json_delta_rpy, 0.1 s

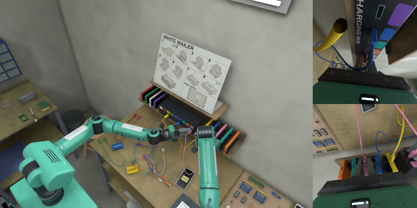R 786 -267 274, 46 1 -89, -1 100 0, 15. L 785 -120 266, 82 -57 0, 0 0 100, 16. Base. Camera 72 -541 1256, 52 50 -69, 69 -73 -1

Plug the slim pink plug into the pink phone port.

{"left": {"position": {"x": 0.2, "y": -0.4, "z": -0.3}, "grip": 0.21}}
